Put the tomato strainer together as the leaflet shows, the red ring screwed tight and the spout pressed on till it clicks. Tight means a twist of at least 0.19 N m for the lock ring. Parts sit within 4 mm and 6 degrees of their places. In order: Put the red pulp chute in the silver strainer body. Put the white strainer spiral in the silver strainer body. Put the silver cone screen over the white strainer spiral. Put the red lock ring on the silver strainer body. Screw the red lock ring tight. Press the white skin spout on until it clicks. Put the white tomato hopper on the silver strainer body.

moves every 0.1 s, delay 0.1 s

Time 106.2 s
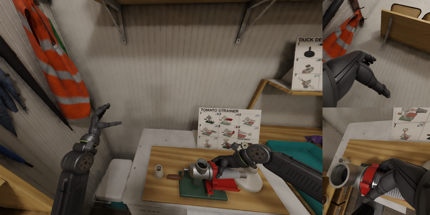C533 R561630314428555458503563578073t512494605i518580605m504579606r490573602l477575591e624581245 L448571345569500573561555443081t513510603i518411604m503410605r489410602l476412586e429632242

hold
Rt501513503i499488501m500494500
Rt500504501i500496501m500498500
Rt501500500i500501500m500501500r500501500l500501500
Rt501500500i500501500m500501500r500502500
Rt501499500i500501500m500501500r500503500l500502500
R499500499t500498499i500501500m500502500r500503500l500503499
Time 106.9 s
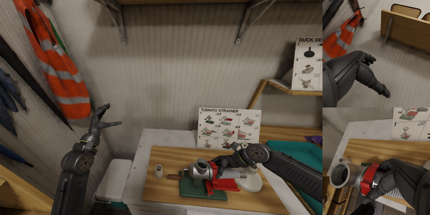C533 R561630314428556458503563578078t512492604i518583605m503581606r490575602l476577591e625581246 L448571345569500573561555443081t513510603i518411604m503410605r489410602l476412586e429632242

Rt500494497i500507499m500509500r500508500l500507497
Rt500487493i500513495m500514496r500519498l499513493
Rt500490495i500511495m500512496r500517497l500516490
Rt500496498i500505497r500513496
R499499499502499499500t500499499i500506496m500505497r500508496
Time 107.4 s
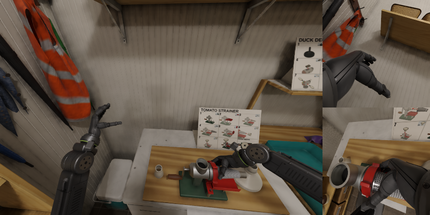C533 R561630314428556458504563578080t512480598i518593603m503596602r490595600l477591583e625582246 L448571345569500573561555443081t513510603i518411604m503410605r489410602l476412586e429632243

R499497498509498495500t500497498i500505496m500506496r500507495l499507494
R499495497517496491500i500507495
R499494495526494486500i500504496r500503498
R498494494533494482500i500504496l499504496
R496494492538495478500i500503497l500503497
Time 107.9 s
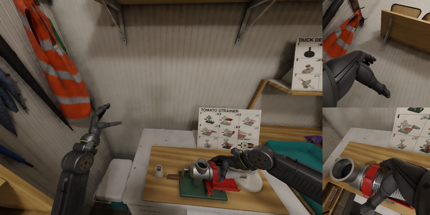C533 R561630313441576473506537593080t512478597i518598599m503602598r490602595l477596580e627577241 L448571345569500573561555443081t513510603i518411604m503410605r489410602l476412586e429632242

R495495491541496476500i500503498
R493497491542498476500
R492498491541500477500
R492500493541503479500
R494501494543506482500
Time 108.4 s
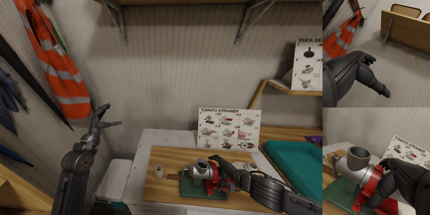C533 R560629312474593527507473596080t512477596i518601597m503602598r490602595l477596579e628576233 L448571345569500573561555443081t513510603i518411604m503410605r489410602l476412586e429632243

R495503496544507486500
R497504497543505491500e485542486
R498505497539502495500t500504502i500496502m500496502r500496503l499499501e484537488
R498505498533501497500i500498501m500498500e486531491
R499504499524500498500t500501501m500498501r500498501l500493505
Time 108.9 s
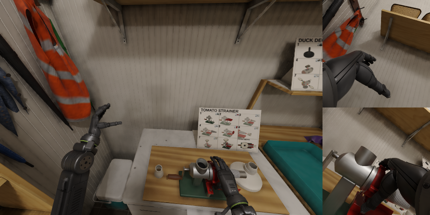C533 R560630313488561578505422562080t512480598i518599598m503599599r490599597l476595581e623592227 L448571345569500573561555443081t513510603i518411604m503410605r489410602l476412586e429632243

R499503500t500505503i500494504m500494504r500495503l500489507
Rt500510505i500489506m500489506r500490505l500488507
Ri500489506m500489505r500488504l500496502
Rt500507503i500489503m500489502r500488502l500498501
Rt501501501i500501499m500490501r500493501
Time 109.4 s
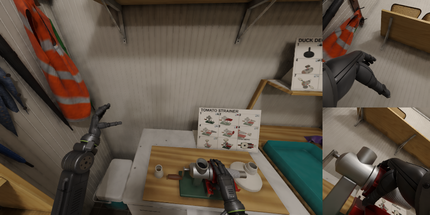C533 R559630313489552585504415553080t512489603i518591603m503587605r490586602l477580590e621596227 L448571345569500573561555443081t513510603i518411604m503410605r489410602l476412586e429632243

Rt501502500i500497501m500502500r500499500l499505498
Rt501508501i500497502m500504500
Rt500512502i500491503m500502500
Ri500491503
R500501500497500500500
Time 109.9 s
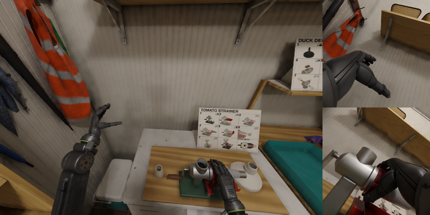C533 R559630313489552584504415553080t513496604i518589604m503587605r490585602l476585588e621596227 L448571345569500573561555443081t513510603i518411604m503410605r489410602l476412586e429632243

R501500500490500500500t500506501
R501498500482501501500
R501497501473501502500
R501497502467500502500i499493502
R500497502461499503500
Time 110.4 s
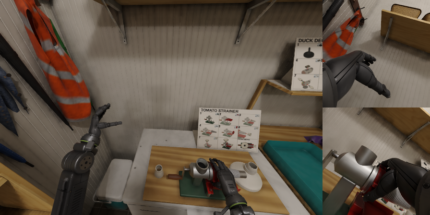C533 R560630313488574566507435575080t513496604i519590604m503587605r490585602l476585588e625589229 L448571345569500573561555443081t513510603i518411604m503410605r489410602l476412586e429633243

R500497503457500503500
R500497504454500504500t499513503i498487503m500493500r500496500l500497501
R500497504452499504500r500493500l500495502
R501498505451499504500
R500499506451499504500t500513502i499490502m500497500l500498501e488504548
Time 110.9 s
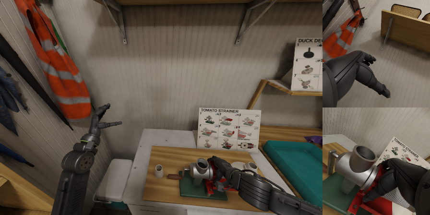C533 R560630314484599503509498600078t513495605i518588604m503584605r490579602l476580589e626583242 L448571345569500573561555443081t513510603i518411604m503410605r489410602l476412586e430633243

R499501506453499505500e485498553
R499502505456499504500e485484555
R499502504460499504500e486470553
R499502503465499502500e486463548
R500503502471500502500e485464541
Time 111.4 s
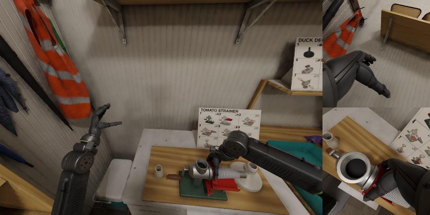C533 R559630314478579442505560580076t513496605i517586604m503584605r490578602l477579590e619576264 L448571345569500573561555443081t513510603i518411604m503410605r489410602l476412586e429633242

R500502501479500501500t500507501i500496501m501498500e486474531
R500502500488500500500t500501500i500499500m500499500
R500501499t500499500i500501500m500501500r500501500l500501500
Rt500499500i500502500m500502500r500502500
Rt500499500i500502500m500503500r500503500l500502499
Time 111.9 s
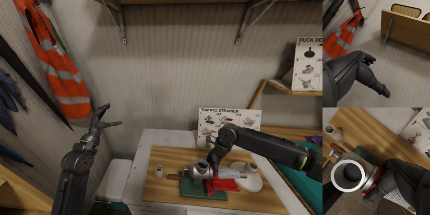C533 R559630314478566428505574567080t513492604i517590603m503585605r490579602l476581590e616569272 L448571345569500573561555443081t513510603i518411604m503410605r489410602l476412586e429632242

Rt500499500i500502500m500503500r500503500l500503499
Rt500494498i500506498m500507499r500508500l500507496
Rt499488494i500508495m500510496r500515496l500511493
Rt499488493i500507496r500514496l500512492
Rt500494496i500502498l500508495
Rt501501500i500499500
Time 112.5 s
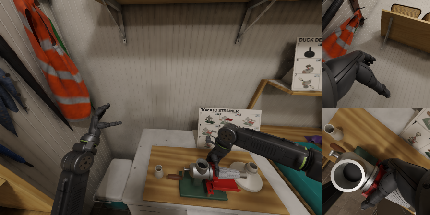C533 R559630314478566428505574567080t512479598i518599599m503596601r490595599l476593582e616569272 L448571345569500573561555443081t513510603i518411604m503410605r489410602l476412586e429632242

Rt502503502i500498501
Ri500499501m501500500
Rt501501501i500499501
R500498499504500500500t499496497i500504497m500505497r500505497l500504497
R500497498511500499500m500505497e507489492
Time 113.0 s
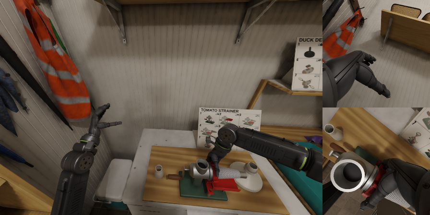C533 R559630314478566428505574567080t514481599i517597600m504597601r490597598l477594581e616569271 L448571345569500573561555443081t513510603i518411604m503410605r489410602l476412586e429632242

R500495497519500498500t498497497
R500494495526500498500t500499499l500502498
R500494493533500498500
R500495492538500498500
R499496491542500497500
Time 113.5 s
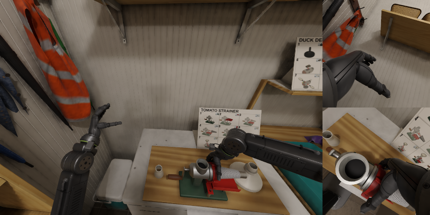C533 R560629313481588457507545589080t513478596i518601597m503602598r490602595l477597579e623565259 L448571345569500573561555443081t513510603i518411604m503410605r489410602l476412586e429632242

R499497490545500497500
R498499490547500497500
R498501490548500497500
R497503491548499497500
R497504493547499497500
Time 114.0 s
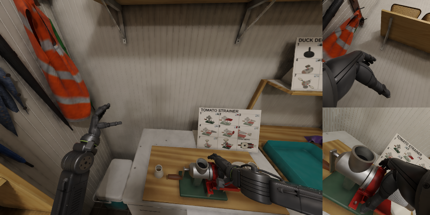C533 R560629312486596524508477597080t513478596i518601597m503602598r490602595l477597579e628571243 L448571345569500573561555443081t513510603i518411604m503410605r489410602l476412586e429632243

R497505494544499498500
R497506496540499498500
R498506498536499498500t500504503i500496503m500496503r500496503l500498501
R498505499530500498500t500503502i500499501m500499501
R499504500522500499500t500501501i500499501m500499501r500498501l499499501
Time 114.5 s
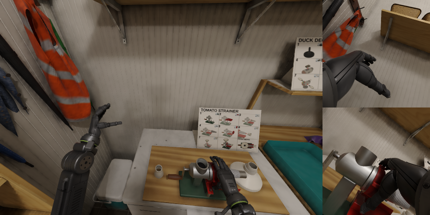C533 R559630313489564576504424565080t513479598i517599598m503600600r490600597l477595581e625583243 L448571345569500573561555443081t513510603i518411604m503410605r489410602l476412586e429632243

Rt500505502i500495503m500494503r500494503l499496503
Rt500510505i500489506m500488505r500489505l499492505
R500500499t500510505i500487506m500488505r500488504l500489507
Ri500492503m500489502r500489502l500494503
Rt500507502i500501499m500491501l500497502
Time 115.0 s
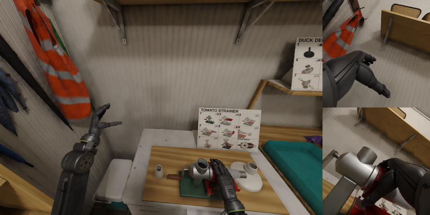C533 R559630313489552585504415553080t513489603i518592603m503588605r490587602l477583588e624586244 L448571345569500573561555443081t513510603i518411604m503410605r489410602l476412586e429632243

Rt500509501i500502499r500494500
Rt500501500i500498501m500500501r500499500l500501500
Rt500503501i500494503m500499501r500501500
Rt500508502i500491503m500496500
R500500499497500500500t500510502m500497500
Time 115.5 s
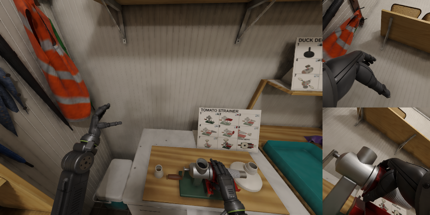C533 R559630313489552584504415553080t513495605i518593602m504583606r490582602l477583589e624586244 L448571345569500573561555443081t513510603i518411604m503410605r489410602l476412586e429632243

R500499500491501500500t500512502i500488504m500494500r500498500l500498501e503495494
R500498500483501501500i500490504r500497500
R500498500476500501500l500498501
R500497501469500502500
R500497502464500503500
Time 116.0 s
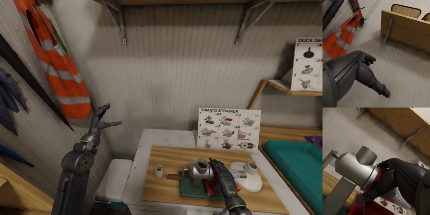C533 R560630313489569571506429570080t513496605i518594602m504582606r490580602l477581590e626580241 L448571345569500573561555443081t513510603i518411604m503410605r489410602l476412586e429632243

R501497502460500503500
R501498503458500503500
R500498503456500504500
R500499504455500504500
R500499504455499504500
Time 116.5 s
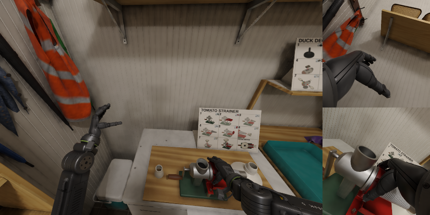C533 R560630314485597517509484598080t514495605i519594602m504581606r490580602l477580590e628571246 L448572345569500573561555443081t513510603i518411604m503410605r489410602l476412586e430633243

R500500504457499504500e489491538
R499501503459499504500e486494540
R499501502463500503500
R499502501468500502500i498488504m500497500e484497535
R499502500473500502500
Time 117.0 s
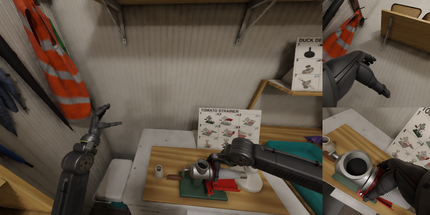C533 R559630314479588457507546589080t513495605i519593603m504581606r490580602l477580590e622569262 L448572345569500573561555443081t513510603i518411604m503410605r489410602l476412586e429632242

R499502499481500501500e488495523
R499501498489500501500
hold
hold
hold
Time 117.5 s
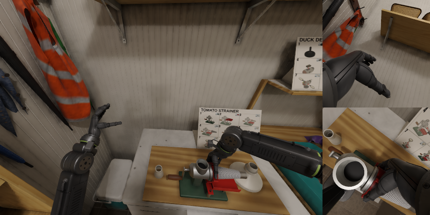C533 R559630314477575438506565576080t513495605i517593603m504581606r490580602l477580590e618567267 L448571345569500573561555443081t513510603i518411604m503410605r489410602l476412586e429632242

Rt500510502i499491503m500497500
Rt500504501i500497501m500499500
Rt500499500i500501500m500501500
Rt500499500i500501499m500501500r500502500l500501499
Rt500498499i500501499m500501500r500503500l500502499
Rt500498500i500501499m500502500r500503500l500503499
R500500499t500496498i500504497m500506500r500506500l500506497
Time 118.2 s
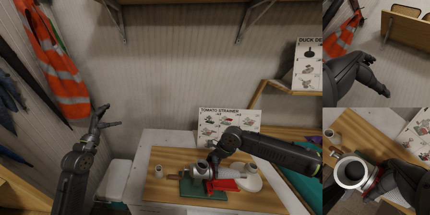C533 R559630314478575438506565576080t513493604i517595601m503584605r490582602l477580590e619568268 L448571345569500573561555443081t513510603i518411604m503410605r489410602l476412586e429632242

Rt500489495i500507495m500513496r500515496l500512493
Ri500504497m500511496r500513496
Ri501500500l500506496
Ri500497502l499503497
Ri500496503
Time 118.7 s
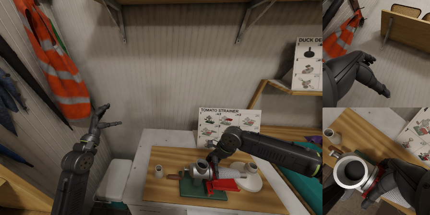C533 R559630314478575438506564576080t513482599i518600598m503597602r490597598l477592583e619568268 L448571345569500573561555443081t513510603i518411604m503410605r489410602l476412586e429632242

hold
Rt500501500
R499499499501500499500t500499499i500501499m500502498r500502499l501501499
R500498498507500499500t500496497i500504497m500505496r500505497l501503498e504496494
R500496497515500498500r500505497
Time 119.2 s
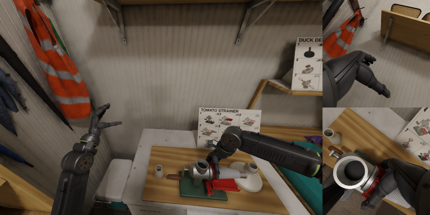C533 R559630314478576439506564577080t513481599i518597600m503598601r490598598l476594580e619567267 L448571345569500573561555443081t513510603i518411604m503410605r489410602l476412586e429632242

R500495495524500498500t498497498i500503498l500503498
R500495493531500498500t500499499l499502498
R500496492538500497500
R499497491542499497500
R498498490545499497500
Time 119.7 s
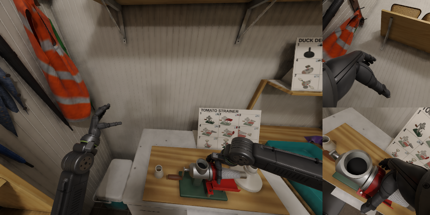C533 R560629313482596477508525597080t513478596i518601597m503602598r489602595l476597579e626567253 L448572345569500573561555443081t513510603i518411604m503410605r489410602l476412586e429632242

R498500490547499497500
R498502491548500497500
R497504492547500498500e500521485
R497504494544499498500
R497505496540499498500t500501502i500497502m500498502r500497502l500499501
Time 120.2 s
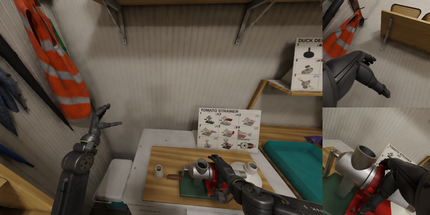C533 R560630313488588546507455589080t513478596i518601597m503602598r490602595l476596579e627575243 L448572345569500573561555443081t513510603i518411604m503410605r489410602l476412586e429633243

R498505498534499498500t500503502i500499500m501500500r500496503
R498504499527500498500t500506502i500497501m500499500r500494504l500497502
R498503499517500499500t500503502i500496503m500496503l500497503
Rt500507504i500491506m500490506r500492504l500493505
R500501499503500500500t500508505i500490506m500488506r500488503l500490506
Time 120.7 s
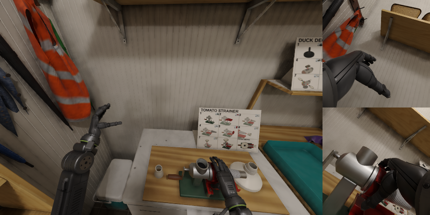C533 R559630313489562578505422562080t513482599i518597600m504599600r490596599l477593582e624583244 L448571345569500573561555443081t513510603i518411604m503410605r489410602l476412586e429632243

R500500499t500508504i500487505m500488504r500487502l500490506
Rt500508503i500498501m500489502r500493501l500493504
Rt500510502i500499500m500494501r500495500
Rt500499500m500495500
Rt500502501i500493503m500501500r500499500l500501500
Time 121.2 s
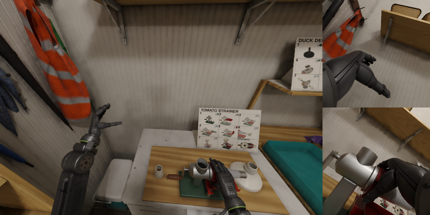C533 R559630313488560579505421561080t513494604i518594602m504583606r490582602l476581589e625584244 L448572345569500573561555443081t513510603i518411604m503410605r489410602l476412586e429632243

Rt500506502i500490504m500498500r500501500
Rt500514503i499488504m500497500
hold
R500501500499500500500
R500500500494500500500i500490503m500497500
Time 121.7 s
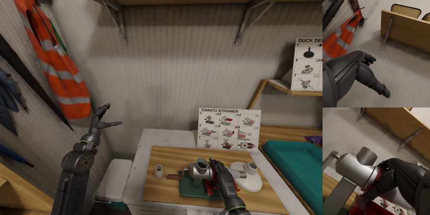C533 R559630313488561579505421561080t513494605i518592603m504583605r490582602l477581589e625583244 L448571345569500573561555443081t513510603i518411604m503410605r489410602l476412586e429633243

R500499501487500500500
R501498501479501501500m500496500
R501498501473501502500
R500497502468500502500
R500497503464500503500
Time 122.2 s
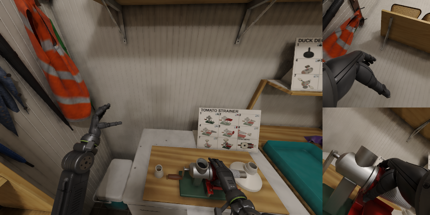C533 R559630313488582556507445583080t513495605i519592603m504583605r490582602l477581589e627576243 L448572345569500573561555443081t513510603i518411604m503410605r489410602l476412586e430633243

R501497504461500503500
R501498504459500504500
R500498504458500504500
R500499505457500504500
R500500505458499503500t498510502i498489504e489488538
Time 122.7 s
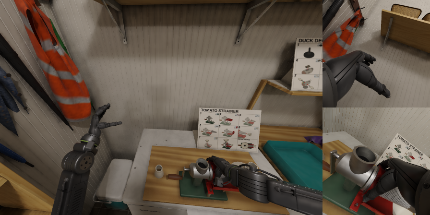C533 R560630314483599497508504600080t513495605i519592603m504583605r490582602l477581589e627569250 L448572345569500573561555443081t513510603i518411604m503410605r489410602l476412586e430633243

R500501505460499503500
R500501504463500503500
R500502502466500503500
R499502501471500502500i499490503m500498500e483498532
R499502500477500502500t499510502i499492503m500499500e485494527
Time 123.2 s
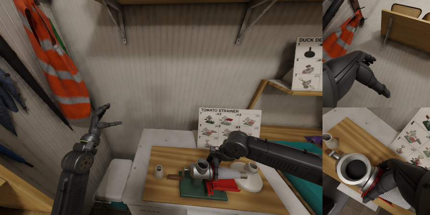C533 R559630314479581445506557582080t513493604i518593603m504582605r490582602l477581589e620566265 L448571345569500573561555443081t513510603i518411604m503410605r489410602l476412586e430632242

R499501499486500501500t500504501i500497501l500501500
Rt500499500i500501500m501500500
Rt500498499i501500500m500501500r500502500
Rt500498499i500501499m500502500r500503500l500502499
Rt500499500i500502499m500503500r500503500l500502499
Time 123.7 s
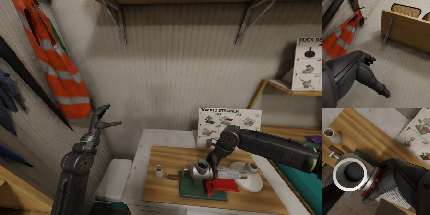C533 R559630314478573435506567574080t513490603i518596601m504583605r490584602l477582589e618565270 L448571345569500573561555443081t513510603i518411604m503410605r489410602l476412586e429632242

Rt500497498i500503497m500506500r500506500l500505498
Rt500490495i500506494m500513496r500513496l500511493
Rt500490495i499504495r500511496l500509494
R500500499t500495498i500503496
Rt500499500i500499501l500503498
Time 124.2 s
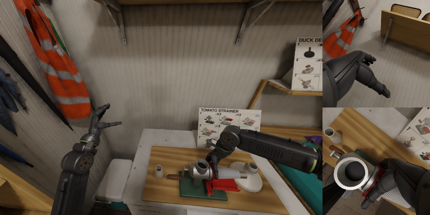C533 R559630314478573436506567574080t513480599i518601596m504596602r490597598l476593582e618565270 L448571345569500573561555443081t513510603i518411604m503410605r489410602l476412586e429632242

Rt500501500i500496503
R500499499501500500500t500500499i500496503m500501499r500501499l500502498
R500498498507500499500t502496497i500501499m500505497r500505497l500504496
R500496497515500499500t500496497l500503497
R500495495524500498500t499497498
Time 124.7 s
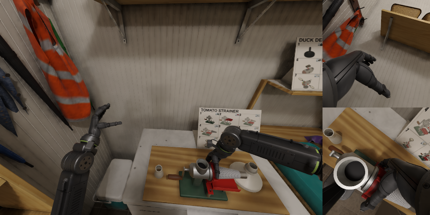C533 R559630314479578441506561579080t514478597i518600597m504601599r489601596l477595580e619565267 L448571345569500573561555443081t513510603i518411604m503410605r489410602l476412586e429632242

R500494493531500498500t499499499r500501499
R499495492538500497500
R499497491542500497500
R498498490545500497500
R498500490547500497500
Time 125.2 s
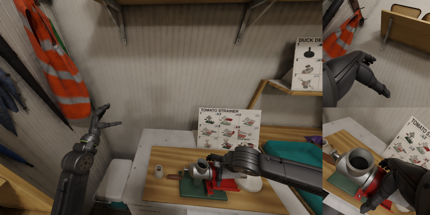C533 R560629313484598494508507599080t513477596i518601597m504602598r489602595l477595580e626566251 L448571345569500573561555443081t513510603i518411604m503410605r489410602l476412586e429632242

R498502491547499497500
R498503492547499497500l499503498
R498504494544499498500e496524493
R497505496540499498500t500502501i500499501m500497502r500498502l499499501
R497505498534499498500t500504503i500501500m500498501r500496503l500498502
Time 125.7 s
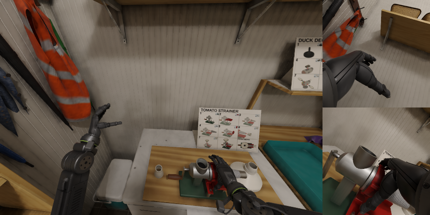C533 R559629313488580558506442581080t513478596i518601597m504601599r489602595l476597579e627576243 L448571345569500573561555443081t513510603i518411604m503410605r489410602l476412586e429632243

R498505499527500499500t500505503i500498501m500497501r500494504l500496503
R499503499517500499500t500502502i500496503m500495503l500497503
R499502499t500507504i500490506m500490506r500492504l500493505
R499501499503500500500t500509505i500488507m500488505r500488503l500490506
Ri500487505m500487503r500488502l501490506
